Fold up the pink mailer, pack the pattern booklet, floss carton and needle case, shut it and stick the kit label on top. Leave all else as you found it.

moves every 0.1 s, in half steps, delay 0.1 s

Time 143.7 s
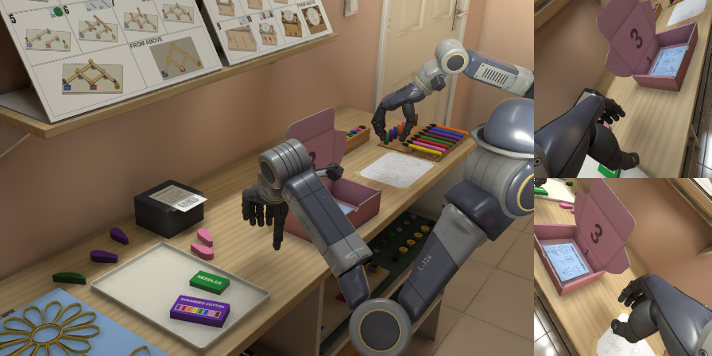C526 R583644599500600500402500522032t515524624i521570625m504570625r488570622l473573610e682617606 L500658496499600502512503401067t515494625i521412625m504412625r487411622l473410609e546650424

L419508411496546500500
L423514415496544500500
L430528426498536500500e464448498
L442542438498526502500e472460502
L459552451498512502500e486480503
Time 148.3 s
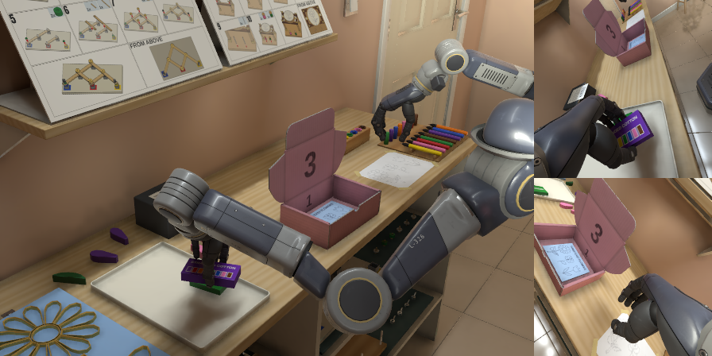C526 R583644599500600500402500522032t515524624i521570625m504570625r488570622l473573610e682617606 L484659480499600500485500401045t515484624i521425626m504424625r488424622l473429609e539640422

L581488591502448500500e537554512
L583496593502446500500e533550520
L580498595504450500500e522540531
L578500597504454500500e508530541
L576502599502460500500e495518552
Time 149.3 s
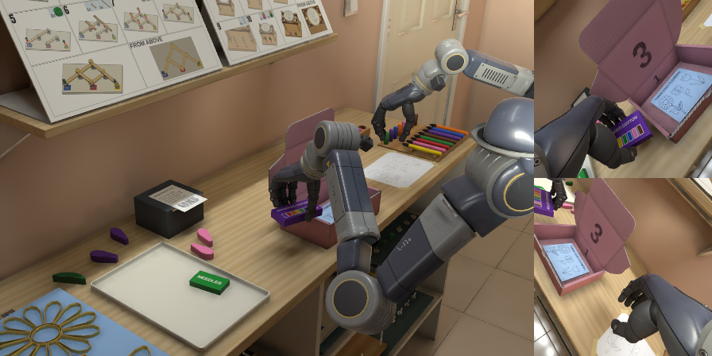C526 R583644599500600500402500522032t515524624i521570625m504570625r488570622l473573610e682617606 L526658533498600502559503419045t515484624i521425626m504424625r488424622l473429609e541652450

L570506600502476500500e489480610
L568506596502476500500e499476612
L559504582502480500500e508478597
L544502561502484500500e514482575
L524500531
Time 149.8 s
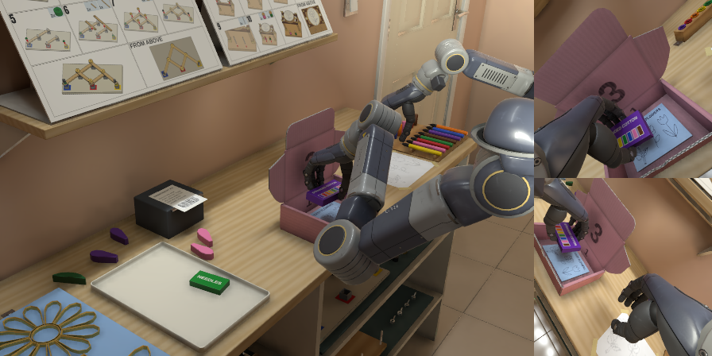C526 R583644599500600500402500522032t515524624i521570625m504570625r488570622l473573610e682617606 L543660559497600502575503434045t515485625i521425626m504424625r488424622l473429609e541647477

L508498506502498500500
hold
L500500496
hold
hold
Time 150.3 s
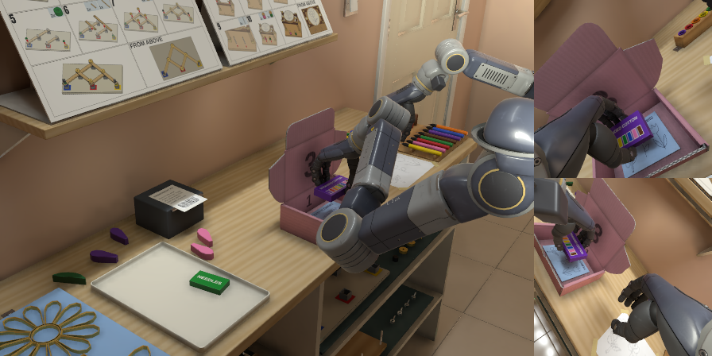C526 R583644599500600500402500522032t515524624i521570625m504570625r488570622l473573610e682617606 L545660562497600502577504436045t515485625i521425626m504424625r488424622l473429609e542646478

hold
L500500496
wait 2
L500498496
Lt501487498r499502500
L498502498
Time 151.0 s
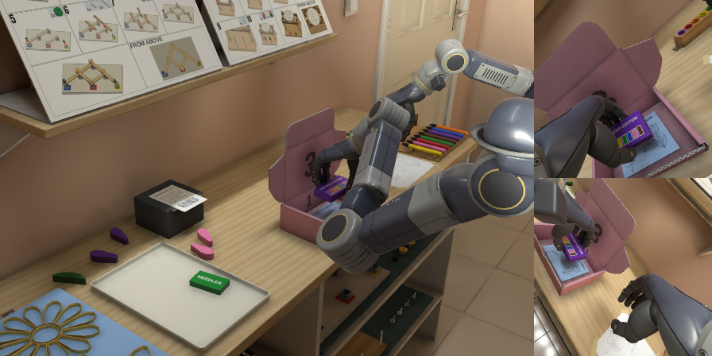C526 R583644599500600500402500522032t515524624i521570625m504570625r488570622l473573610e682617606 L545661562497600502576504436045t515485625i521425626m504424625r488424622l473429609e542647478

L496510500
L496524500
L500538498
L502548498
L502554496
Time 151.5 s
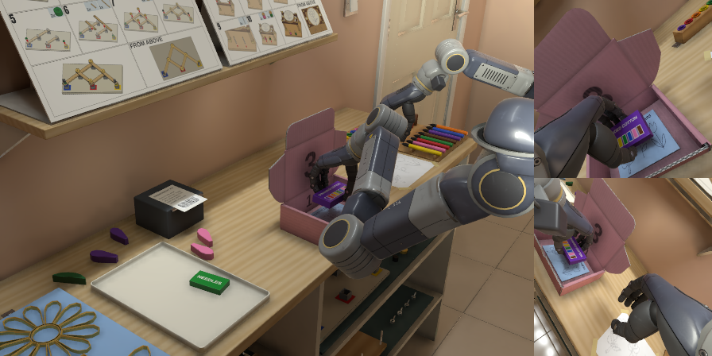C526 R583644599500600500402500522032t515524624i521570625m504570625r488570622l473573610e682617606 L545667562497600502576504436045t515484624i521425626m504424625r487424622l473429609e544651475

L500548496e509516483
L500534496
L500520496
hold
L500500498
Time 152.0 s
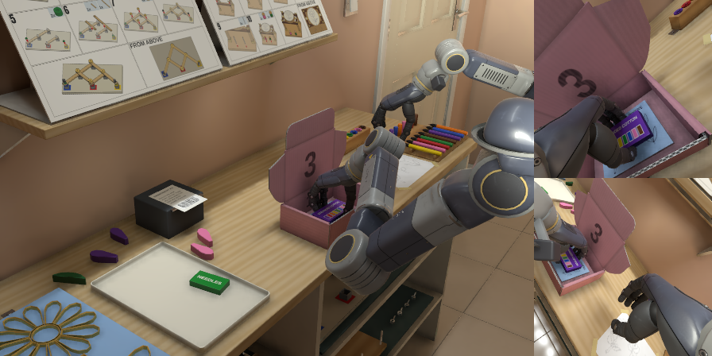C526 R583644599500600500402500522032t515524624i521570625m504570625r488570622l473573610e682617606 L545678562497600502576504436045t515484624i521425626m504424625r487424622l473429609e546654472

hold
hold
Lt500494500i500504500m500502500r500501500
Lt500499500i500500501m500501500r500500501
Lt500501500i500499500m500498500r500498500l500498500
Lt500502500i500497500m500497500r500497500l500497500
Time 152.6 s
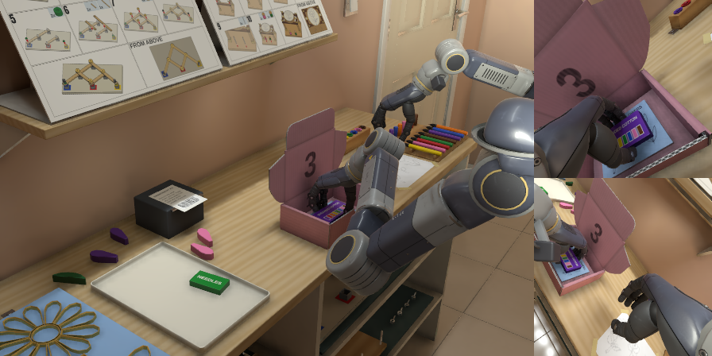C526 R583644599500600500402500522032t515524624i521570625m504570625r488570622l473573610e682617606 L545677562497600502576504436047t515486625i521424626m504424626r487423623l473429609e546654472

Lt500503500i500496499m500496500r500496499l500495500
Lt500505500i500493500m500495500r500494500l500490500
Li500495500
Li500497500r501497500
Lt500501500l500496500
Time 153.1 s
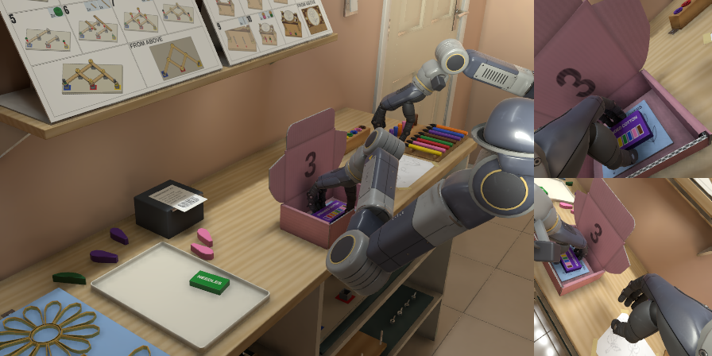C526 R583644599500600500402500522032t515524624i521570625m504570625r488570622l473573610e682617606 L545677562497600502576504436059t515491625i521417626m504417626r487416622l473418609e546654472

Ll500497500
Lt500499500
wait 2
L500470498t500509500i500491500m500490500r500491500l500495499
L502442496t500515500i500485500m500484500r500485500l500489497
L504428494t500513500
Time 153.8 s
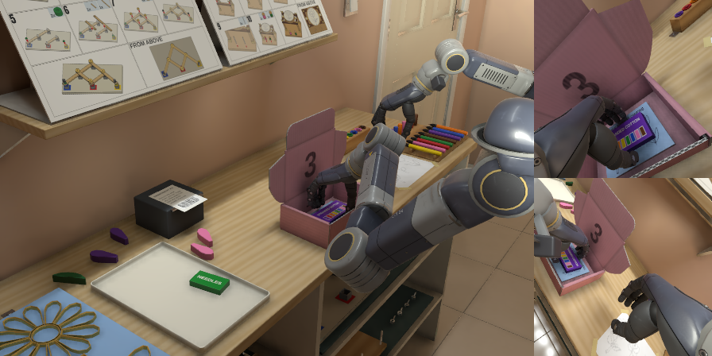C526 R583644599500600500402500522032t515524624i521570625m504570625r488570622l473573610e682617606 L545671562497600502576504436075t515498625i521408626m504409626r488408622l472409608e545652474

L505426490r500493499
L496438466500498500500l500497499e480476501
L482454439498496498500l500497499
L457476417498496498500
L437492406500496500500
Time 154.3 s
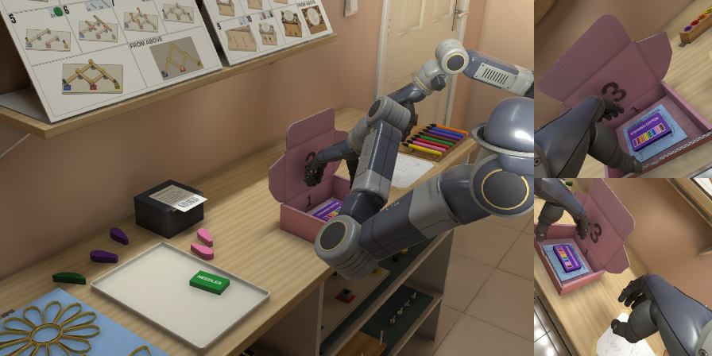C526 R583644599500600500402500522032t515524624i521570625m504570625r488570622l473573610e682617606 L540657550498600502578503437088t515505625i521402626m504402626r488401621l472401605e540649469

L430500404500494500500e501522410
L430500404498494498500e505516412
L430498404498494498500e513516417
L428498406500494500500e519514421
L425500407500494500500e520510429
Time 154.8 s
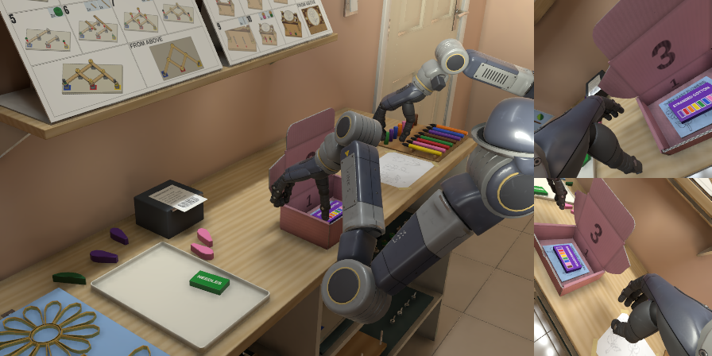C526 R583644599500600500402500522032t515524624i521570625m504570625r488570622l473573610e682617606 L518657521498600502582502442088t515505625i521402626m504402626r488401621l472401605e543654445

L423502411498492500500e520506441
L415504419498490500500e515500453
L406506428498490498500e506492464
L401510442498488498500e495488476
L403516452500488500500e491486483
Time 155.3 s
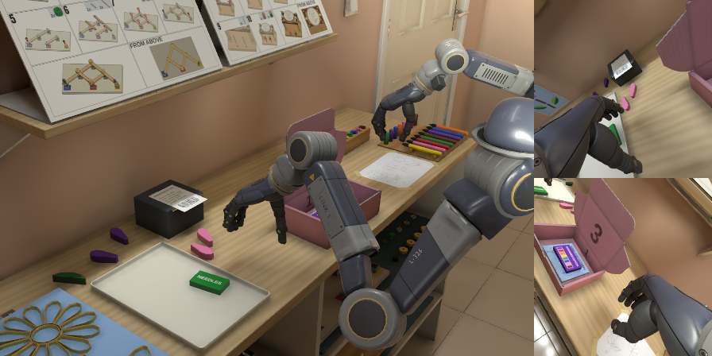C526 R583644599500600500402500522032t515524624i521570625m504570625r488570622l473573610e682617606 L495659503500600500586500449088t515505625i521402626m504402626r488401621l472401605e546653433

L414532461500490500500
L430544468
L449552477500496502500
L467550486500498502500
L486530493
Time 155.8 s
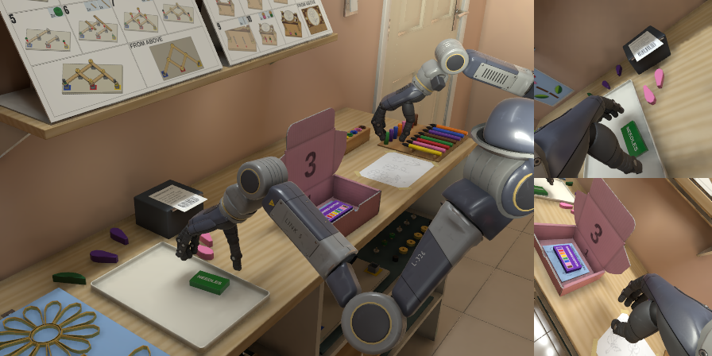C526 R583644599500600500402500522032t515524624i521570625m504570625r488570622l473573610e682617606 L477671495500600500589500454088t515505625i521402626m504402625r488401621l472401605e547654431

L498510498
hold
hold
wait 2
L502496500
hold
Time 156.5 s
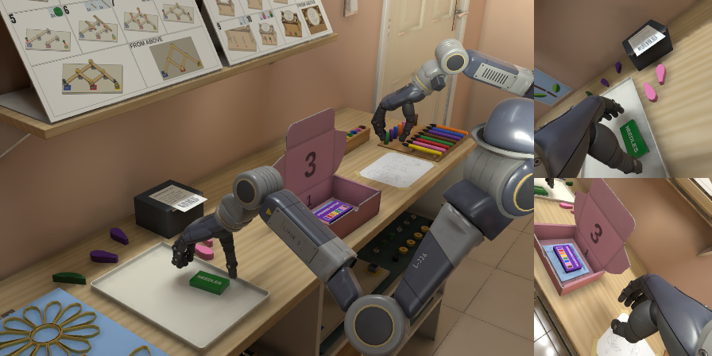C526 R583644599500600500402500522032t515524624i521570625m504570625r488570622l473573610e682617606 L477672495500600500589500454088t515505625i521402626m504402625r488401621l472401605e548655431

hold
L502498500
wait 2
L506516498500498500500
L508532496500496500500
L506536496
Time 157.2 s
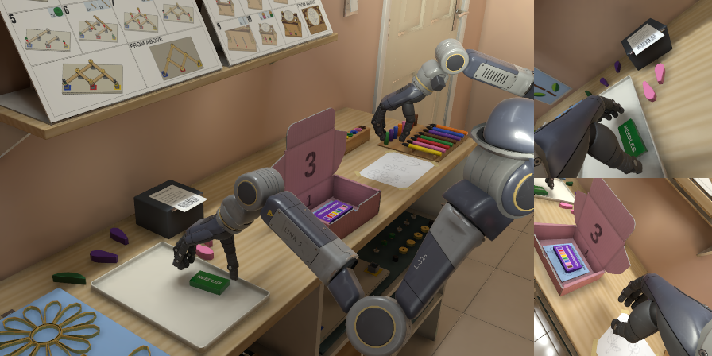C526 R583644599500600500402500522032t515524624i521570625m504570625r488570622l473573610e682617606 L478675495500600500589500455088t515505625i521402626m504402625r488401621l472401605e550657432

L502532498
L502518498
L502504498
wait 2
Lt500497500i500503500m500504500r500505500l500503502
Lt500489500i500511500m500512500r500513500l500510504
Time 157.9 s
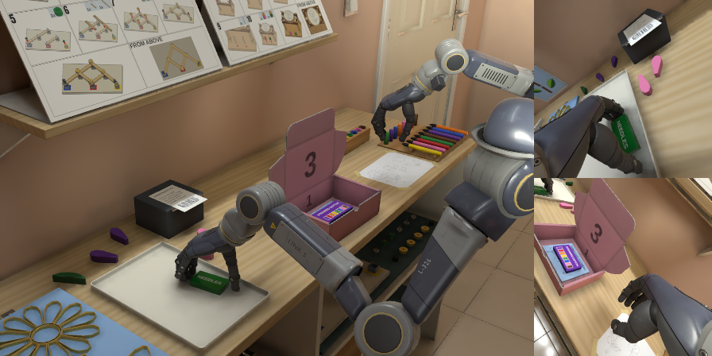C526 R583644599500600500402500522032t515524624i521570625m504570625r488570622l473573610e682617606 L478680495500600500590500455088t515505625i521402626m504402625r488401621l472401605e552659432

Lr500513500
Lt500490500i500510500m500512500r500512500l500508502
Lt500491500i500509500m500505500r500505500l500506501
Lt500501500i500499500m500500499r500500501l500504500
Lt500495500i500499500r500501500
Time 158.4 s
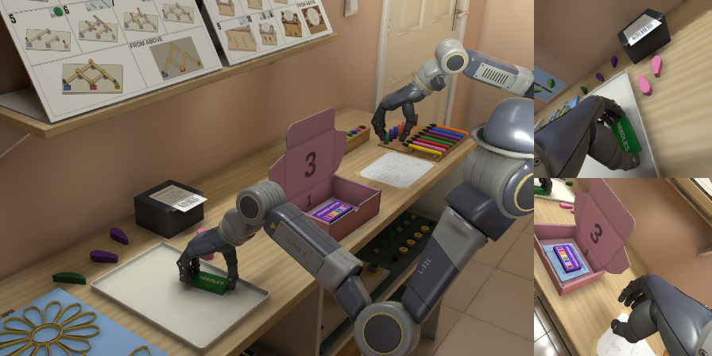C526 R583644599500600500402500522032t515524624i521570625m504570625r488570622l473573610e682617606 L478680495500600500590500455067t516496625i521414626m504414626r488415622l472415609e552659432

Lt500490500i500501500m500501500r500501500
Lt500488500i500505500m500503500r500501500
hold
Lt499489500i500507500m500505500l500501500
hold
hold
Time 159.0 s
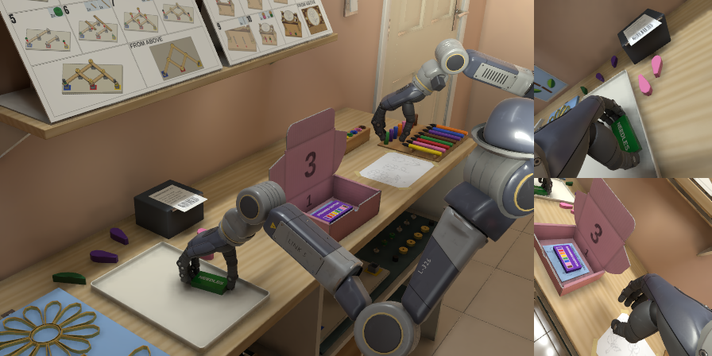C526 R583644599500600500402500522032t515524624i521570625m504570625r488570622l473573610e682617606 L478680495500600500590500455066t516494625i521413626m504414625r488414622l473416609e552659432

L500482500i499506500e488488495
L502464500e480482495
L512444503e476480497
L527432510
L541426516500502500500
